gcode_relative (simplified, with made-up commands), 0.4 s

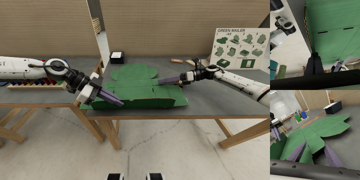R 605 -170 821, 20 90 -38, 75 -39 -53, 71. L 415 66 843, 0 -73 -68, 100 0 0, 3. Base. Head 0 44. Camera 152 -1 1179, 72 0 -70, -1 -100 0

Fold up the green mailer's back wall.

T1 G91 G1 X0.7 Y56.7 Z0.5 A0.0 B0.0 C0.0 S70.5
T2 G91 G1 X1.5 Y-2.5 Z-2.8 A2.5 B2.0 C-0.1 S0.0
